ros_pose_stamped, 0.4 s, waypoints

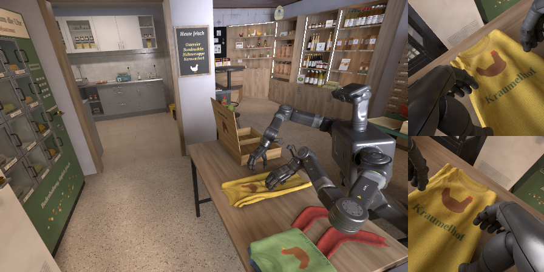R 538 68 870, -8 17 -98, 80 60 3, 68, tips 15 5 125, 21 88 126, 4 88 126, -13 88 121, -27 87 110. L 458 195 868, 10 -16 -98, -92 -40 -3, 68, tips 15 -5 124, 21 -88 126, 4 -88 125, -13 -89 121, -27 -89 109. Base. Camera 596 1067 1543, 24 -88 -42, -97 -24 -6
right_pose: {position: {x: 0.5376, y: 0.0682, z: 0.8698}, orientation: {x: -0.442, y: -0.892, z: -0.056, w: 0.075}}
right_gripper: {position: 0.0678}
right_thumb: {thumb_x: 0.0148, thumb_y: 0.0052, thumb_z: 0.1245}
right_index: {index_x: 0.0214, index_y: 0.0879, index_z: 0.1257}
right_middle: {middle_x: 0.0040, middle_y: 0.0882, middle_z: 0.1256}
right_ring: {ring_x: -0.0128, ring_y: 0.0884, ring_z: 0.1214}
right_little: {little_x: -0.0267, little_y: 0.0868, little_z: 0.1098}
left_pose: {position: {x: 0.4582, y: 0.1952, z: 0.8683}, orientation: {x: 0.833, y: -0.545, z: 0.088, w: 0.040}}
left_gripper: {position: 0.0678}
left_thumb: {thumb_x: 0.0147, thumb_y: -0.0053, thumb_z: 0.1245}
left_index: {index_x: 0.0211, index_y: -0.0884, index_z: 0.1256}
left_middle: {middle_x: 0.0039, middle_y: -0.0879, middle_z: 0.1250}
left_ring: {ring_x: -0.0126, ring_y: -0.0886, ring_z: 0.1214}
left_little: {little_x: -0.0275, little_y: -0.0894, little_z: 0.1086}
base: {forward: 0.0000, left: 0.0000, turn_left: 0.000}

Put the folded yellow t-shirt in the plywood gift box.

right_pose: {position: {x: 0.5364, y: 0.0706, z: 0.8215}, orientation: {x: -0.443, y: -0.892, z: -0.056, w: 0.075}}
right_gripper: {position: 0.0679}
right_thumb: {thumb_x: 0.0148, thumb_y: 0.0051, thumb_z: 0.1245}
right_index: {index_x: 0.0213, index_y: 0.0881, index_z: 0.1257}
right_middle: {middle_x: 0.0040, middle_y: 0.0884, middle_z: 0.1256}
right_ring: {ring_x: -0.0127, ring_y: 0.0886, ring_z: 0.1214}
right_little: {little_x: -0.0275, little_y: 0.0904, little_z: 0.1084}
left_pose: {position: {x: 0.4599, y: 0.1927, z: 0.8213}, orientation: {x: 0.833, y: -0.545, z: 0.088, w: 0.040}}
left_gripper: {position: 0.0681}
left_thumb: {thumb_x: 0.0148, thumb_y: -0.0050, thumb_z: 0.1244}
left_index: {index_x: 0.0211, index_y: -0.0886, index_z: 0.1256}
left_middle: {middle_x: 0.0040, middle_y: -0.0881, middle_z: 0.1251}
left_ring: {ring_x: -0.0126, ring_y: -0.0888, ring_z: 0.1214}
left_little: {little_x: -0.0274, little_y: -0.0896, little_z: 0.1086}
